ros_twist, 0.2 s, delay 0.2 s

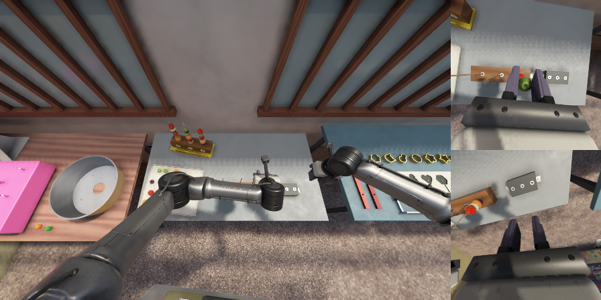R 436 -355 318, 0 0 -100, 0 -100 0, 24. L 424 -134 299, 62 1 -78, 2 -100 0, 25. Base. Head 6 64. Camera 221 6 941, 43 4 -90, 10 -99 0

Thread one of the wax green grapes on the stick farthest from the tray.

right_twist: {linear: {x: 0.000, y: 0.000, z: 0.000}, angular: {x: 0.00, y: 0.00, z: 0.00}}
right_gripper: {position: 0.024}
left_twist: {linear: {x: -0.002, y: -0.002, z: -0.136}, angular: {x: 0.00, y: 0.00, z: 0.00}}
left_gripper: {position: 0.020}
cmd_vel: {linear: {x: 0.000, y: 0.000}, angular: {z: 0.00}}
head: {pan: 0.00, tilt: 0.00}
